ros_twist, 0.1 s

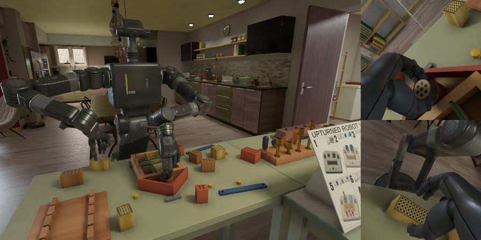R 239 -265 78, 0 1 -100, -87 50 1, 54, tips 15 12 125, 24 81 125, 6 81 125, -10 40 66, -22 39 59. L 526 -55 73, 0 1 -100, -96 27 0, 32, tips 16 -21 124, 24 -68 125, 6 -69 125, -10 -43 56, -22 -42 51. Base. Camera 1147 -336 462, -84 47 -26, 49 87 -1

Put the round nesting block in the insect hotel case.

right_twist: {linear: {x: 0.000, y: 0.000, z: 0.000}, angular: {x: 0.00, y: 0.00, z: 0.00}}
right_gripper: {position: 0.054}
right_thumb: {thumb_x: 0.000, thumb_y: 0.000, thumb_z: 0.000}
right_index: {index_x: 0.000, index_y: 0.000, index_z: 0.000}
right_middle: {middle_x: 0.000, middle_y: 0.000, middle_z: 0.000}
right_ring: {ring_x: 0.000, ring_y: 0.000, ring_z: 0.000}
right_little: {little_x: 0.000, little_y: 0.000, little_z: 0.000}
left_twist: {linear: {x: -0.001, y: -0.003, z: -0.018}, angular: {x: 0.00, y: 0.00, z: 0.00}}
left_gripper: {position: 0.017}
left_thumb: {thumb_x: 0.000, thumb_y: 0.000, thumb_z: 0.000}
left_index: {index_x: 0.000, index_y: 0.000, index_z: 0.000}
left_middle: {middle_x: 0.000, middle_y: 0.000, middle_z: 0.000}
left_ring: {ring_x: 0.000, ring_y: 0.000, ring_z: 0.000}
left_little: {little_x: 0.000, little_y: 0.000, little_z: 0.000}
cmd_vel: {linear: {x: 0.000, y: 0.000}, angular: {z: 0.00}}
